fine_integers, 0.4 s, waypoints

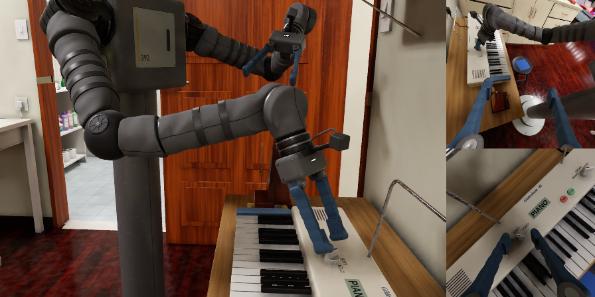R 699 -259 111, 44 -8 -90, -17 -98 0, 47. L 425 87 378, -7 -76 -65, -99 -5 16, 124. Camera 840 -876 418, -49 84 -23, 86 50 0
69940,-25930,11092,30069,-2608,7055,4706,42547,8719,37761,17709,-15714,6440,12400

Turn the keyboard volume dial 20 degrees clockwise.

63283,-24775,16872,30103,-2482,7063,4706,42540,8713,37762,17714,-15716,6440,12400
